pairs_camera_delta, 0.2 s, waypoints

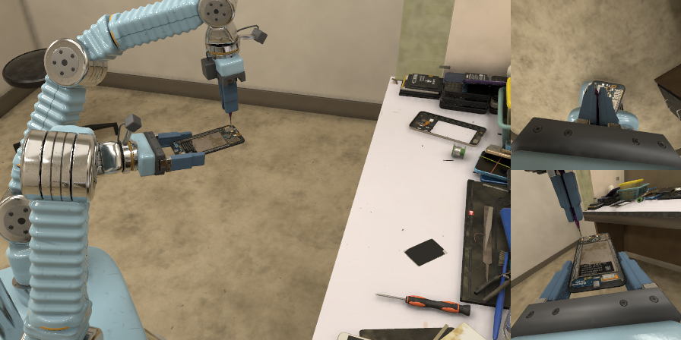R -134 -46 1167, 91 -13 40, 40 55 -73, 75. L -55 -141 1181, 7 78 62, 40 55 -73, 7. Camera 695, -6 -78 -62

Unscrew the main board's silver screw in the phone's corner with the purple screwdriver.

R: position x=+0 y=+0 z=+0 rotation rx=+0.1 ry=+0.0 rz=-0.1 grip=-10 | L: position x=+0 y=+0 z=+0 rotation rx=-0.1 ry=+0.0 rz=+0.0 grip=-7
